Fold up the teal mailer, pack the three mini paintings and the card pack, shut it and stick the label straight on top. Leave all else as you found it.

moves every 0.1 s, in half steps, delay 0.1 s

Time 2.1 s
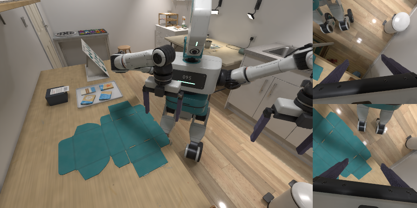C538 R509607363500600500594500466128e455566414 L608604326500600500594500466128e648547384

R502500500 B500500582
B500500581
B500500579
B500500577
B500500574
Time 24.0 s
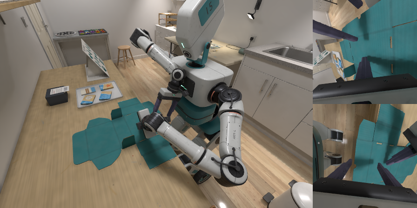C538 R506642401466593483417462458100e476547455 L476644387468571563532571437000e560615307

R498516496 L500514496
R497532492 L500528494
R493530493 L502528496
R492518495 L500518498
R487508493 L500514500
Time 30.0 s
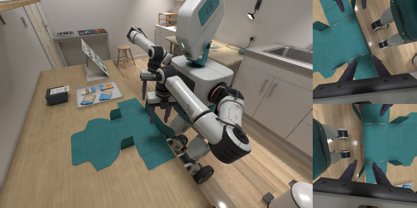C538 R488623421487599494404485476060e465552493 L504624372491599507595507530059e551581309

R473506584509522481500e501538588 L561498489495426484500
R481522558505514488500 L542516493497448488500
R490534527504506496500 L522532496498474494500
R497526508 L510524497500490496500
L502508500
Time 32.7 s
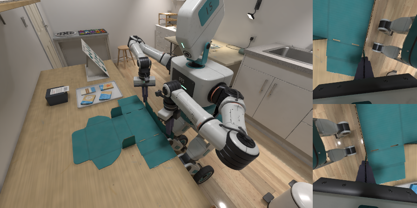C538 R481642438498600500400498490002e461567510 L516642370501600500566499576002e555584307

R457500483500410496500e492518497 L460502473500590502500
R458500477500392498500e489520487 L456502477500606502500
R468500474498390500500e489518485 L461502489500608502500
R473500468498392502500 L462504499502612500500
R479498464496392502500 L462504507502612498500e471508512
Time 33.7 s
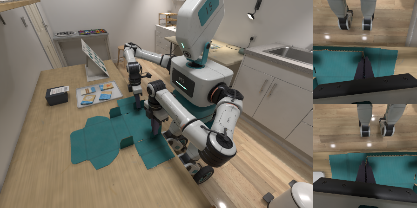C538 R471643423501600504539503408003e455575495 L497641370497600500552502414003e544590311

R524494468492398499513e495510482 L495508535496602494513e468480525
R517494481490438499500 L502508522496564494500e475492518
R505492490490478497500 L505510508498522494500e487502509
R502492496 L504510500e494498504
Le494498504
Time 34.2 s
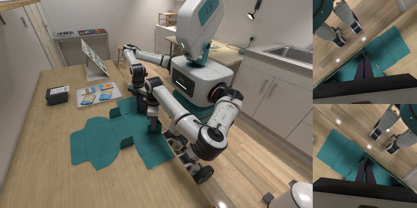C538 R474642418499600503584502446014e454576488 L496641376499600501495501400006e539588315

hold
R500496500498500498540 L500492502498500498540
R500456500500500500540 L500454500500500500540
R502420506500500500535 L504418500500502500535e508440505
R513438531500490500500 L531438489500510500500e529446492
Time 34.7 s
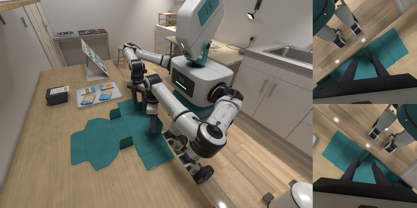C538 R474635418500600500584500446066e454574490 L496635376500600500495500400056e538586316

R519478561500478500500 L559476481500522500500
R522498573500472500500 L572496476500526500500
R521506569500474500500 L568504477500526500500
R512536547502484500500 L545536482500516498500
R501562514502490498500e495530514 L513564493500510498500
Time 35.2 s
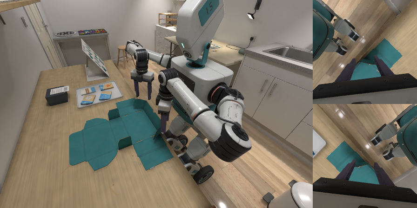C538 R479631434499600499593500464072e457574504 L512631371499600500475500403072e550580310

R501548462496472496500e488520477 L470550522506528502500
R508516419488450495478e484514447 L440516553513548507478
R523502408482448495500e485514441 L439500571515552511500
R534500419482458495460e490510449 L454500576513542513460
R526498454488476497460 L478500550509524509460
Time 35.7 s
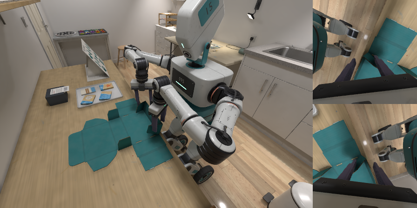C538 R483639419505599491600495498055e454579497 L502639382496599509444505417072e543587312

R513498485496492498476 L495500518504508504460
R504500500498500500500 L502498504502502500466
L502498502500500500500
hold
hold
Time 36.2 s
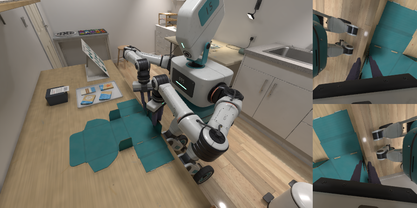C538 R485639415506599487600494505021e453580493 L500639387494599512438506422032e540588314

hold
hold
hold
R504500502 L504500502500500500497
R523500510 L523500510
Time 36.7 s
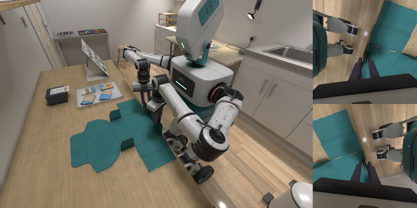C538 R485639415506599487600494504021e453580493 L500639387494599512438506422021e540588314

R546500522 L544500521
R556500528500502500500 L554500526
R552500526 L550500524e500488502
R531500516 L529500516e498492502
L510500505e500496500
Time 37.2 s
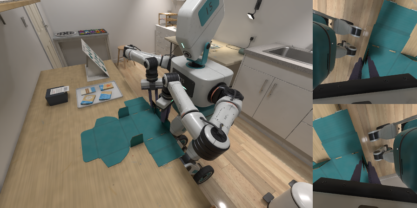C538 R497639421506599487600495504021e454578493 L512639392493599512438505422021e540587314

hold
hold
R500500500500500500529 L500500500500500500529
hold
L498500500
hold
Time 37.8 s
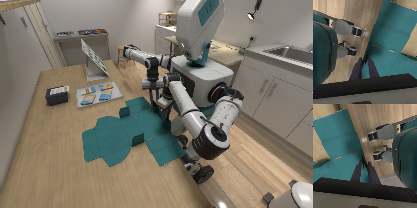C538 R498639421506599487600495504021e454578493 L512639392493599512438505422029e540586314

hold
hold
R498500500500500498516 L500500500500500500516
R492500501 L498500494
R486500505502502500500 L495500486500498498500
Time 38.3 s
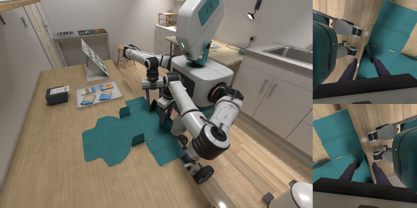C538 R497639421506599487600494504066e454578493 L512639392493599512438505422066e540586314

R479500520506514502500 L506500471496486494500
R475500540510526503500 L518500454491474493500
R473498562514536503500e512486547 L531498439489464493500
R470496577514544503497 L543496430489456491500
R466494581512556503500 L546494424491444493500
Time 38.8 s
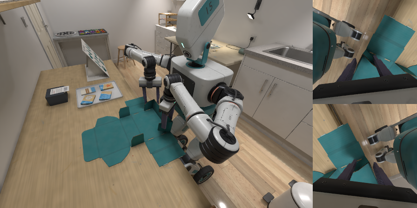C538 R492638430504600493599495485066e455577501 L515639383496600506453504412066e546585310

R464494581508564501500 L544494424496436494497e590494467
R464504575497562490500 L538504427512438497500e629516462
R463514569482558479500 L533514431528442502500e670540466
R465522565474558474500 L531522431537442505500
R465524563474556474497 L529522432537444505500
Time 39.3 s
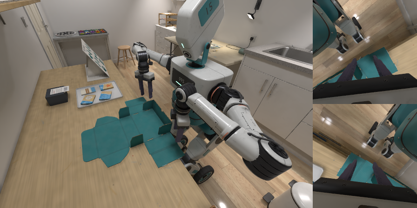C538 R482639450508599490575488435063e467584531 L526639363496599512507513401063e579589301

R468520555478546478500 L523520440531454506500
R473514540483536485500 L516514455522464504500
R484508521491520493500 L510508475512480501500
L503504490502494500497
hold
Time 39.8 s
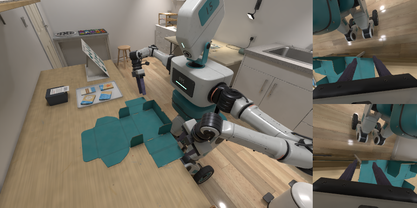C538 R474643463517593466542462418060e491595554 L532644349483593534542538417063e615594307

hold
R500500502500500500500
hold
hold
hold
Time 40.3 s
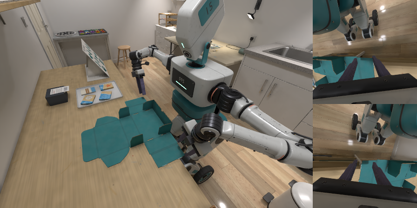C538 R474644463517593466542462417060e492595554 L532644349483593533542537417060e615594307

R503500488500502500500 L497500486
R506504479 L494502474500502500500
R507524481500502500500 L495522482
R505540488 L496542500500502500500
R509532483 L493532517
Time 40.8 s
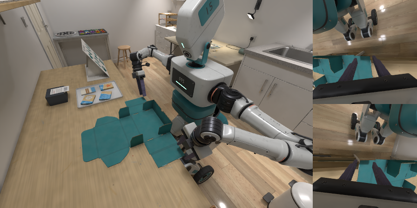C538 R475646460517593466541462417060e489595553 L531646346484593533541537417060e614595307

R512512477 L488512525
R509490481 L491490519
R503474490 L495474508
R503458492 L497458508
R505444490500500500489 L495446510502500500490
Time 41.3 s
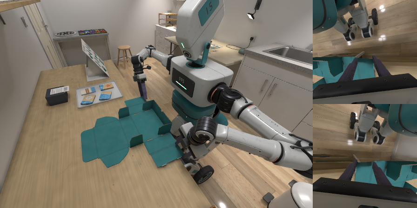C538 R477647456516593467541463416061e486594550 L529647349484593533541537416060e611595306

R507434485 L493436517
R509430481498500498481 L490430521502500502482
R514430473e470472472 L486428529
R519432460e461464463 L483432539
R524438448e454458449 L476438550e429472488
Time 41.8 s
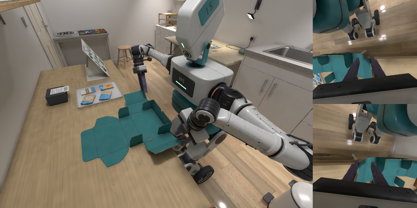C538 R479630452516593466540463416042e479589545 L527630354483593533541537417043e603593303

R529446439 L471446561e421464492
R533456435 L467456567
R533466433 L467468567
R533478433 L467478567
R529488437 L469488563
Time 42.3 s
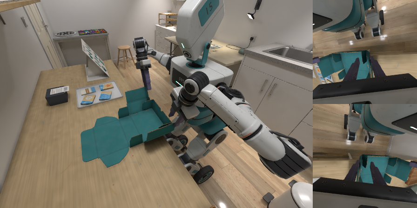C538 R487616435516593467540463416042e467577529 L519617370484593533541537416042e581584301

R519496460e487478463 L481496540
R503500492 L497500508
R481504538 L519504462
R464512575 L536510425e593530487
R459520588 L543520412e608532493
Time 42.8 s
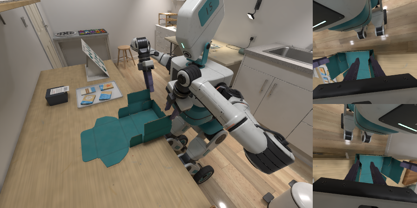C538 R490615430517593466540462416042e464575523 L517616375483593533541537417042e575582302

R462524581 L540526421
R476518552 L526518450
hold
hold
L500500500498500498500
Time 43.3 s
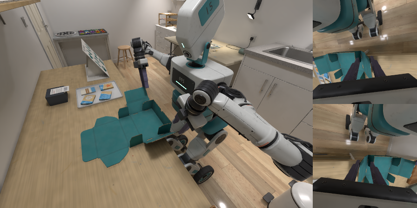C538 R482619446517592465540462417042e474584540 L524620359483592534541538417042e595589302

hold
hold
R486470497508498501500 L489470491496502494500
R469446488516498501500 L473446484491502489500
R451464462522498496500e447450412 L438464483488502481500
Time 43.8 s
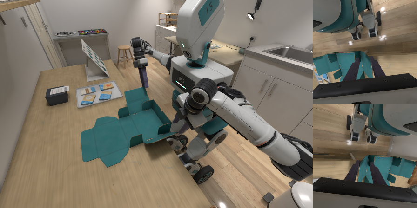C538 R481617446516593468541464416042e472582537 L524617359485593532541536416042e591587301

R435496435526498494500e441454386 L409496487490502475500e367466517
R426512424529498492500e444464370 L393512490490502473500e366464531
R426514422529498492500e455474363 L393514490490504475500e379450546
R428512423528496494500e469480360 L395512490490504475500e390434561
R428512425526496494500e489470360 L397512486490502475500e396430578
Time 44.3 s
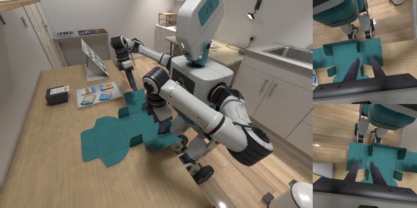C538 R464614430523597493541483410042e458571506 L500614355508597524544518412042e557576307

R434512431524498494500e507462367 L405510488490502479500e401444586
R441510438522498496500e520468370 L415508489491502483500e407466592
R447516444518498497500e524490374 L423518492491502485500e411488591
R458540449514498499500e519520388 L434542499491502489500
R471562458510498499500e513538417 L448562504493502493500
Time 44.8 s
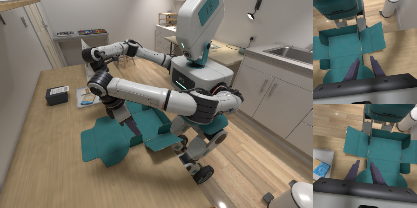C538 R447617412530594515543501410042e460565468 L476617353530594516544501410042e529565331

R488570471 L471570508
R499558484500500502500 L487560509
R502532494 L494532504
hold
hold
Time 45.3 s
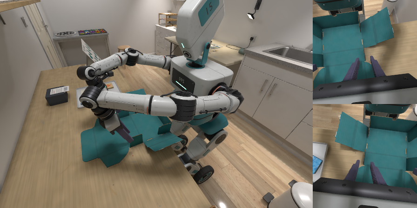C538 R444631405531593520544505410042e461573456 L468631354534593513543497410042e520573338

R506532506504500502496 L508534505496500498496
R515564509506500504482 L515564511494498496482
R517566511 L517566509
R513548511 L516548505
R509526507 L510526503
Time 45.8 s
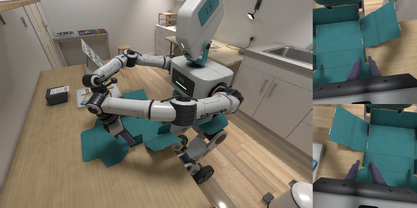C538 R446641406529593523544508411042e458576459 L471641356535593511544494411024e521576335

hold
hold
R500500500500500500476 L500500500500502500476
hold
L500500500500500500500
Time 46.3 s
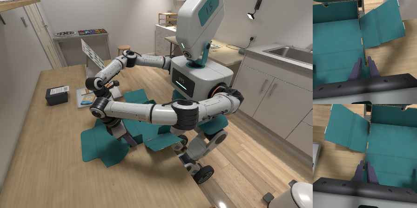C538 R447645407529593522544508411003e458577461 L472645356535593511544494410024e522577334

hold
hold
hold
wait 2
R498500504480500496500 L504500498513500513500
R499498508461500495500 L506498496524500524500e561492433
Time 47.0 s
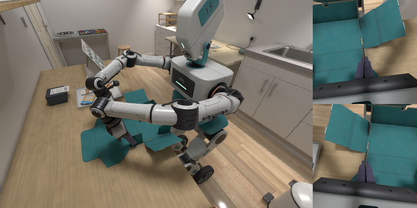C538 R447644407529593521544507410002e458577461 L472645356534593512544495410002e522577334

R502494506473500508500 L506494500508500525500
R504492502494500525500 L502492502483500519500
R491490493499502536500 L490490497472498522500
R475488486491502541500e512458521 L473488488472498532500
R463488483483502543500e511460533 L465488483475498540500
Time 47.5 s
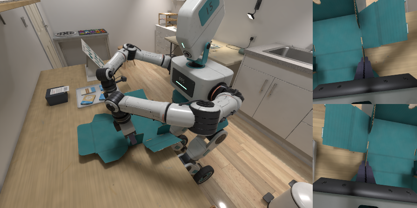C538 R446642407511599505544499410002e455572477 L472642356510599506544501410002e533571324

R458488481478500548500 L460486479476498546500
R456488479474500552500 L458488477474500552500
R456490481474500554500 L460490477472500554500
R456494481474500556500 L460494479472500554500
R459496483474500556500 L462498479472500554500
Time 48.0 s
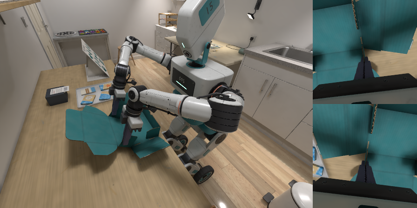C538 R436638402466592483544500410002e458564487 L461638351465592483545500410002e544563319

R461502483474500552500 L464502479474500552500
R463504483476500550500 L464506479474498548500e492508501
R465508485476500550500 L466510481474498546500
R469512488478500548500 L473514484476498546500
R484514495481500542500 L487516491479500540500
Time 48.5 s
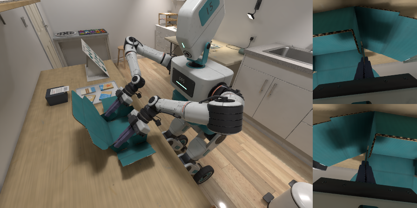C538 R427637397427558463545500411002e458565488 L452637346427558463545500411002e545564318

R500514502484500531500 L502516498484500529500
R504512502493500515500 L504514500493500515500
R500510500500500502500 L500512500498498502500
hold
hold
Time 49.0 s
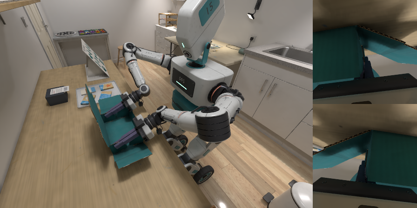C538 R426637397417538458545500411002e455572483 L452637346417538458545500411002e539572318

R498510500502500498516
hold
hold
hold
R498506500
